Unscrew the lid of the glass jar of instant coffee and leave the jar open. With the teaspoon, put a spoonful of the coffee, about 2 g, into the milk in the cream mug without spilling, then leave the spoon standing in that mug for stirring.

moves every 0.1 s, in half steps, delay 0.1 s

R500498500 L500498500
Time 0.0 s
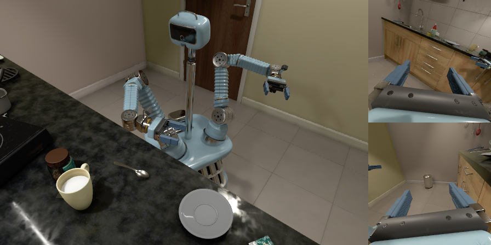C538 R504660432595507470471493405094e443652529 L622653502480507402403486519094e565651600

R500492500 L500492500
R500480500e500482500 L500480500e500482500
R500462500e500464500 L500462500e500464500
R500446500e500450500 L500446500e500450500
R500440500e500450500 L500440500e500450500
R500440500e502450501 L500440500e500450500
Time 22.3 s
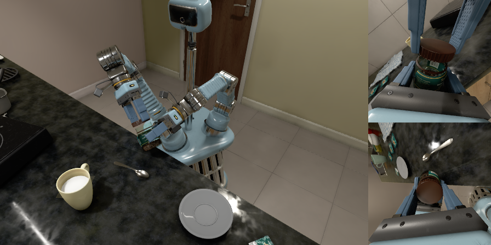C538 R468624408543575450445566552062e443627502 L473636397427529438468565569070e555636502

R459494539536550483500 L514494496497500498500
R455506531543560481500 L528494487492500494500
R456516524545564479500 L539494480489500491500
R455520515543566481500 L548492474487500490500
R454522510541568484500 L551490471486500489500
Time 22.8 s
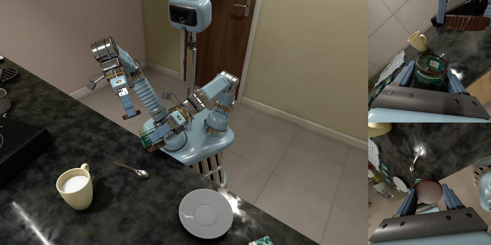C538 R458625415535584458485549586062e447625501 L478636394428529437471570565070e558637500

R454524507540570485500 L552492470486500489500
R453526504536570487500 L552492470486500489500
R455528502534572489500 L554492471486500489500
R453528501533574490500 L554492471486500489500
R454528500532576492500 L549492473486500489500
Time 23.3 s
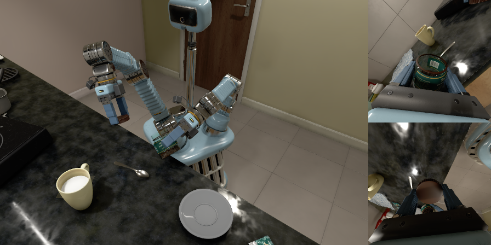C538 R447632415524592468541520589062e451623497 L490635387431529434478579557070e562639496

R453528498531576494500 L547492473487498490500
R454530497529576495500 L535492482491498493500
R454530497527576495500 L521496489494500495500
R454530497524578499500 L508496499
R453528498522578502500
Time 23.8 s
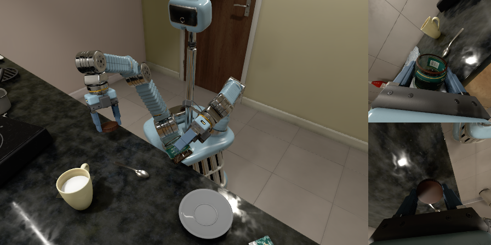C538 R437639414513597479583501555062e454623491 L498634382433528431483584551070e564641494

R453528498520578503500 L502494504
R454528497519578505500
R455528495516574505500
R462528496512566507500
R473528499508548506500 L500496503
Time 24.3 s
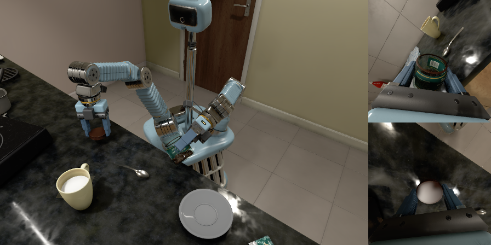C538 R425647413501600492599498490062e455624482 L498634381433528431483585551070e564641494

R483528502505530504500
R493520502503514502500
R498512503
R502504501
hold
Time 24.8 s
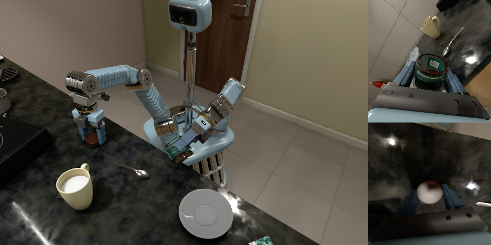C538 R422652412497600496596502471062e455624482 L498634381433528431483585551070e564641494

hold
R500496503
hold
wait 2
R502496501500500500516
hold
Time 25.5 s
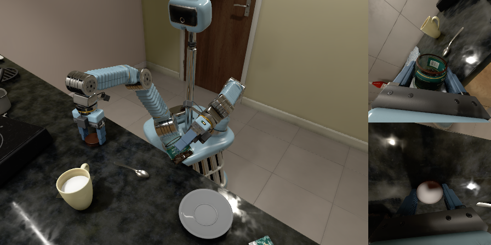C538 R422652413497600496596502471062e455624482 L498634381433528431483585551070e564642494

hold
hold
hold
R500490503496500502500
R500482500492502504500
R505468494482510504500
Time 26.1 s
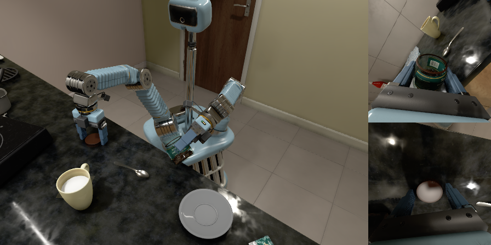C538 R422651412496600494596502471078e455624483 L498634381433528431483585551070e564641494

R512456484474522500481
R524454473470538489500
R534458463467552477471
R542466457472562465500
R546470455474564459487
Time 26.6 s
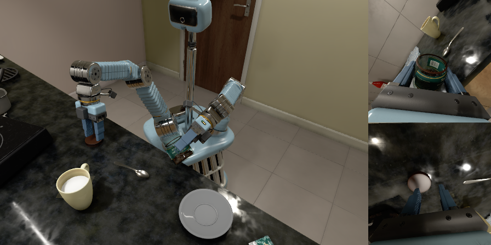C538 R428643405501596473581483443045e455623486 L498634381433528431483585551070e564642494

R547476453482564452500
R547480456487564449495
R546488458496562443500
R547494460503558441500
R545502462513556439500
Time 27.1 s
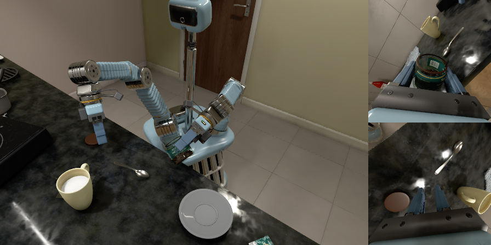C538 R439640394523589460530455416028e455624482 L498634381433528431483585550070e564641494

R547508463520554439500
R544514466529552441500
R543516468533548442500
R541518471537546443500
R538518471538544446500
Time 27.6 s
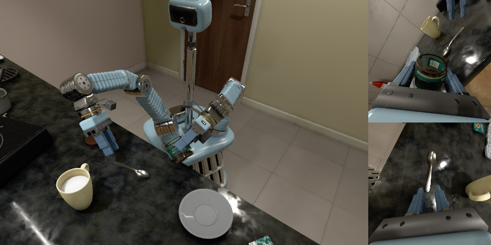C538 R449643386548581465474475407028e456627471 L498634381433528431483585551070e564641494

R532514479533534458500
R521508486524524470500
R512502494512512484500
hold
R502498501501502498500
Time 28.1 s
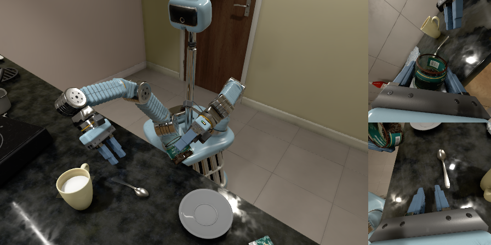C538 R453646382559574469454500411028e455630466 L498634381433528431483585551070e564641494

hold
hold
R504496498499504502506
R507498491499508502523
R517498478500518500500
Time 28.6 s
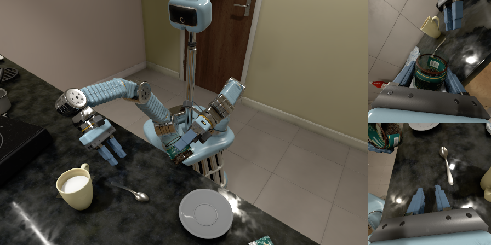C538 R454646381559574468452500412037e455630466 L498634381433528431483585551070e564641494

R522500466500526500525
R528500458498532499500
R528500455497534500521
R528500455500534500500
R527500460500532500508
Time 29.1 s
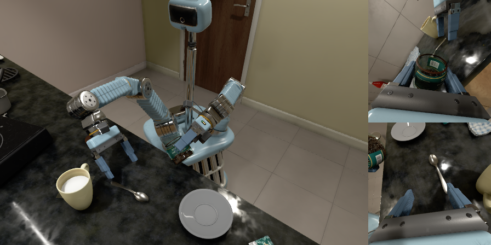C538 R459647372551574456434500425086e457628469 L498634381433528431483585551070e564641494

R519498469500524500500
R512496481497516500500
R506496492
hold
R502496501500502500500
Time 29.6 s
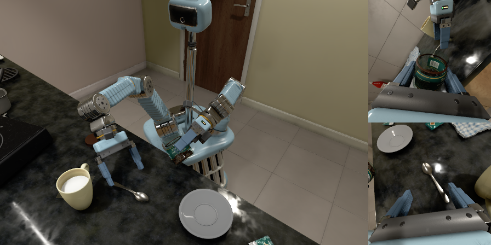C538 R462648366543574449424500435092e458627471 L498634381433528431483585551070e564641494

hold
hold
hold
R500500503
R500504503
R500512503
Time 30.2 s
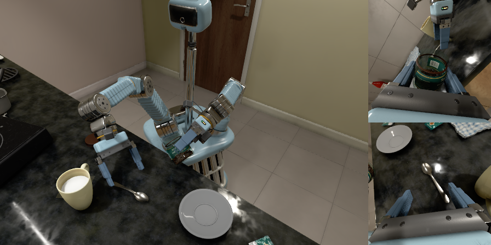C538 R463648366543574449423500436092e459627471 L498634381433528431483585551070e564641494

R500516503
R502514501
R502510501
hold
hold
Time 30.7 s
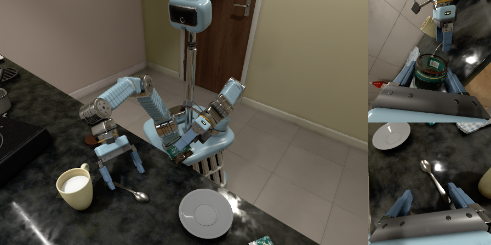C538 R463652366543574448423500436092e458626472 L498634381433528431483585551070e564641494

hold
R499498504500500500491
R499498504500500500473
R498498506
R498498506500500500475
R497498508
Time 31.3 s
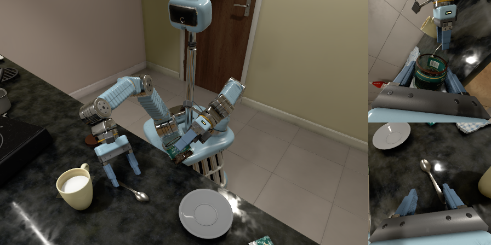C538 R462652367543574448423500436051e458626472 L498634381433528431483585551070e564641494

R497498508502500501478
R495498509
R498498509500500500486
R497498508
R498498506
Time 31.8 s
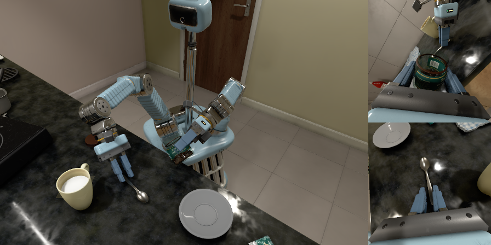C538 R462652368543574448423500436019e458626474 L498634381433528431483585551070e564641494

hold
hold
R499498504502500501480
hold
hold
hold
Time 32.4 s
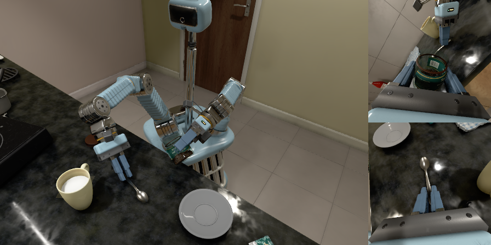C538 R461652368543574449423500436012e458626474 L498634381433528431483585551070e564641494

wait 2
R502490504 L500496503495500496500
R502480507 L500496503492500491500
R507464521502498501500 L500494503484500485500
R512452543505498504500 L503494502479500481500
R518446570508498506500 L503494502473500479500
